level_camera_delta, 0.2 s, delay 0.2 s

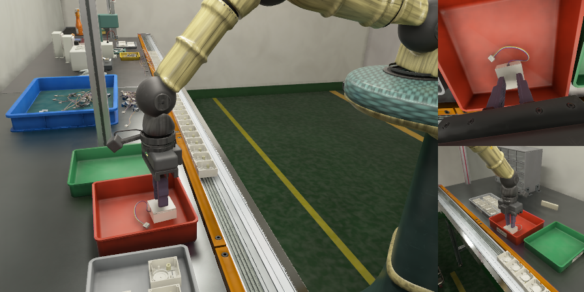R -117 428 651, -1 100 -1, -41 0 91, 22. Camera 476, 1 42 91, 100 -2 0

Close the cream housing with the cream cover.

R500502500500500499500
